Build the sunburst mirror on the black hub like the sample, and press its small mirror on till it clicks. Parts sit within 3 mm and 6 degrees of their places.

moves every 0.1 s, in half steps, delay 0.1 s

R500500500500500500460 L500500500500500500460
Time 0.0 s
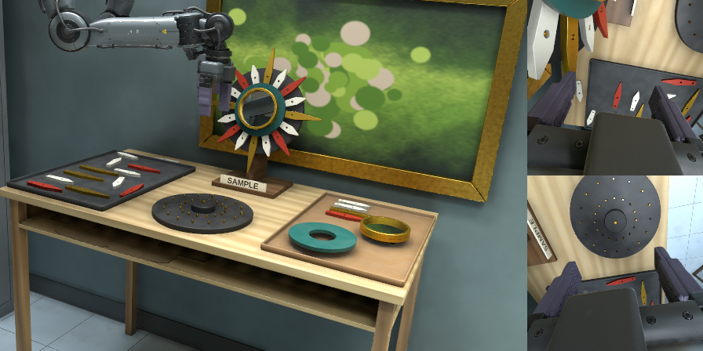C517 R473571612500600500460500408094e384526604 L463572693500600500460500408094e379527725

R495504491500496500460 L492500499500494500460
R487508478500488500460 L478500496500486500460
R476516458500478500460 L460502497500474500500
R465524441500466500460 L444504502500462500460
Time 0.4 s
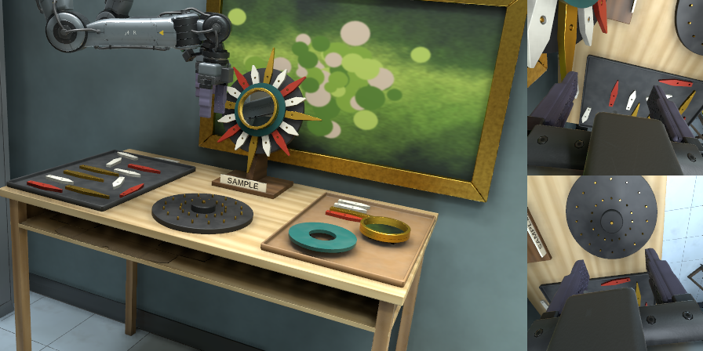C517 R472572609500600500466500406065e382527604 L460572692500600500467500406083e378527727

R455532424500456500473 L430508513500450500460
R447536410500450500500 L425516527500442500470
R444536403500448500500 L426526540500438500500
R442538400500446500500 L432536548500438500500
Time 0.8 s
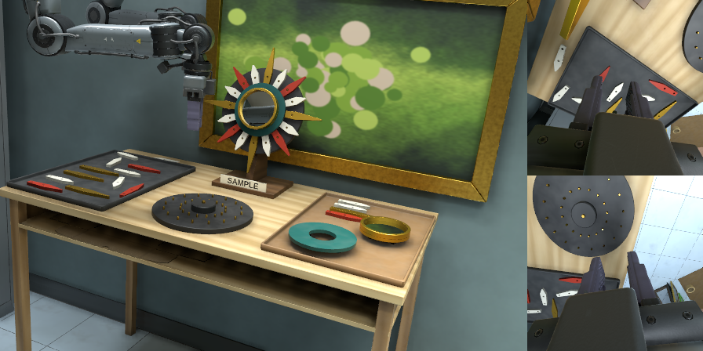C517 R461579591500600500500500400031e373529602 L445575696500600500506500400031e367520738

R442538400500446500500 L437546557500436500500
R444538403498446499500 L443554564498436499500
R459528428498460499500 L459542549500456500500
R481512467499482502500 L479520520502482501500
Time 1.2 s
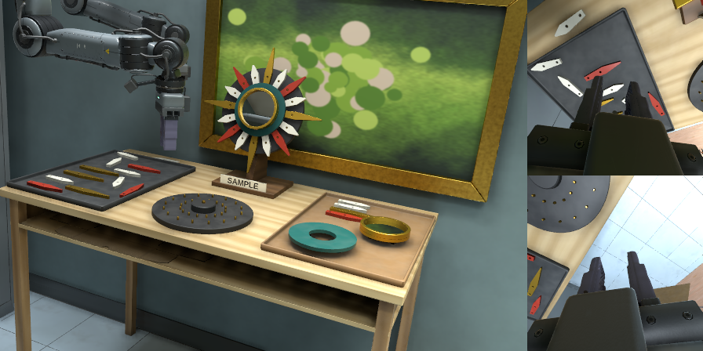C517 R450587572500600500535500406031e365531601 L433584708500600500547499412031e348509731

R501500498500496500500
Le497496507
Le499498504
Le499498504
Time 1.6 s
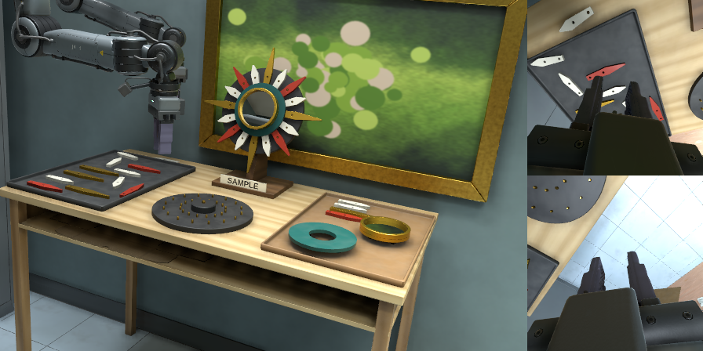C517 R447588568500600500543500410031e364531601 L431586710500600500554500416031e346507728

Le503504503
Le507508503
Le510508506
Le515510510
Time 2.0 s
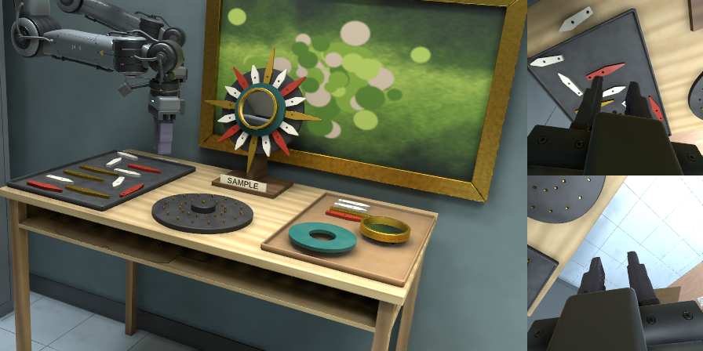C517 R447588568500600500543500409031e364531601 L431586710500600500554500416031e346508728

Le521514512
R499502497500498500500 L499502502498498499500e492492486
R482514465500482500500 L481522527498478499500e519502550
R458530426500460500500 L458548559500452500500e510486579
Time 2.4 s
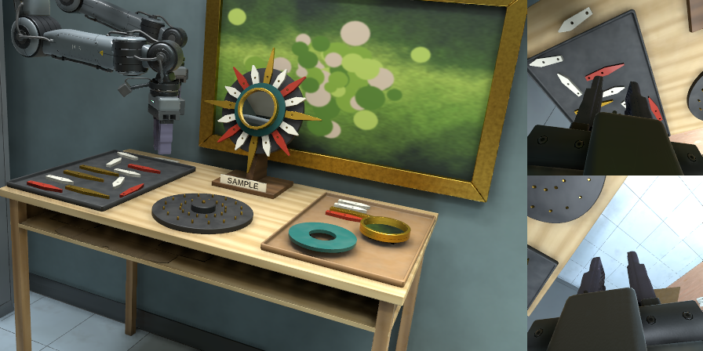C517 R447588568500600500543500410031e364531601 L431586711500600500554500416031e345507728

R443538405500448500500 L434564581499434504500e492474564
R441538404500446500500 L427564587496430505500e476470518
R445534410500450500500 L453544561497450501500e479480494
R454528415498454499500 L475530535498466499500e487490490
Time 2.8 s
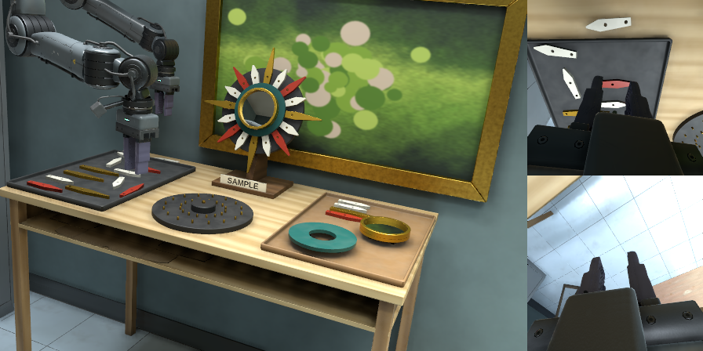C517 R435597547500600501575501434031e362531595 L421598726500600500584500446031e344503738

R464524434500462500500 L485520528500478500500e492494493
R470520450500472500500 L490512515502488501500e496498494
R482512465498482499500 L498506506
R488508480500490500500 L499502502500498500500
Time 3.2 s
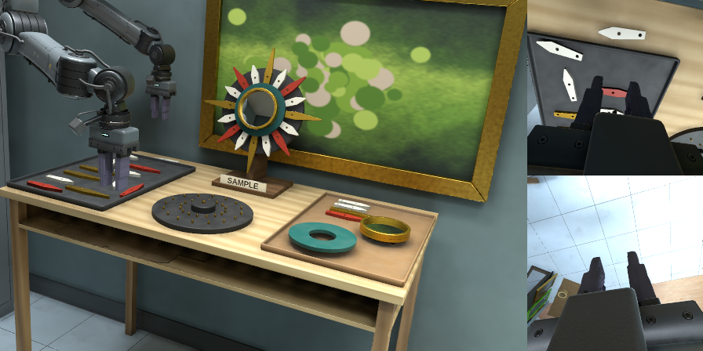C517 R427602533500600500590500455031e361529586 L418602730500600500591500459031e342502736

R494504493
hold
hold
hold
B500500501
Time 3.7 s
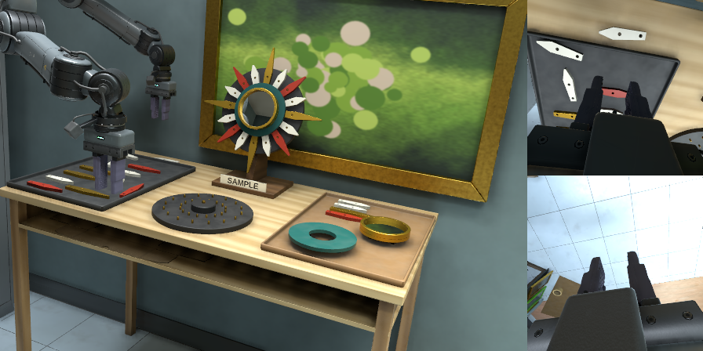C517 R426602532500600500591500458031e360529584 L418602731500600500591500459031e342502735

B501498505
B503494511
B505490518
B506487526
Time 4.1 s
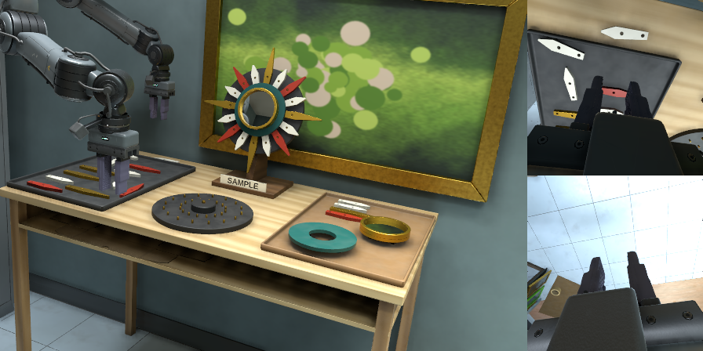C517 R429602531500600500592500460031e362529583 L416602730500600500592500461031e341502734

B508485532
B509482538
B511478544
B513476550
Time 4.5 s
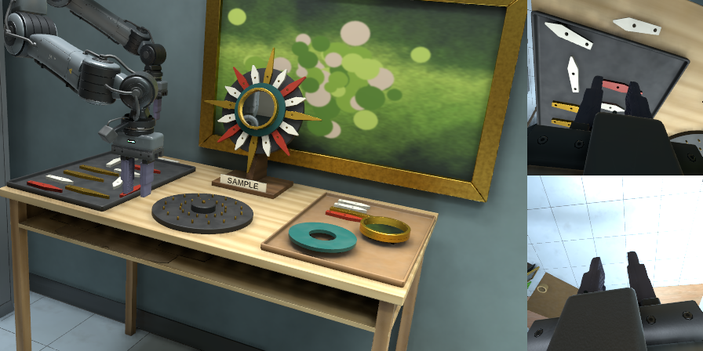C517 R443602530500600500595500470031e370529575 L410602727500600500596500471031e335502723

B514473555
B515471559
L498500499 B517469564
B518467569
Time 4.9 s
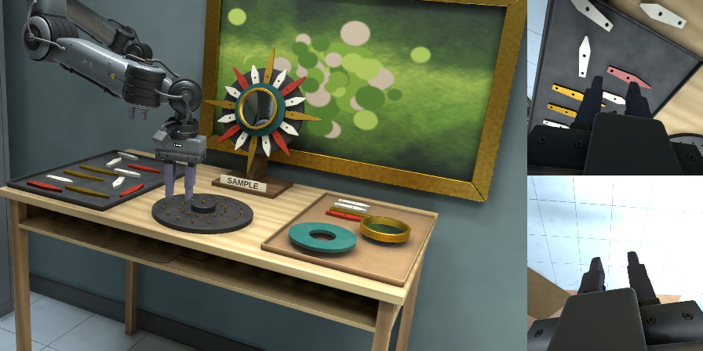C517 R467602531500600500599500487031e386529563 L399602719500600500599500488031e327502703

B519466572
B520464575
B521463578
B522462580
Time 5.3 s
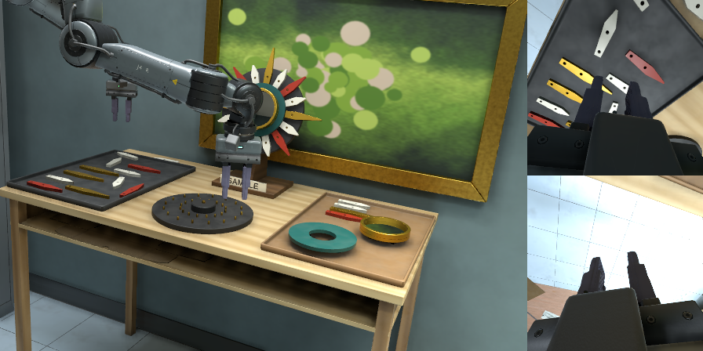C517 R496602539500600500600500510031e410529552 L389602706500600500599500511031e322502676

B522461582
B522461583
B522461583
B522460582
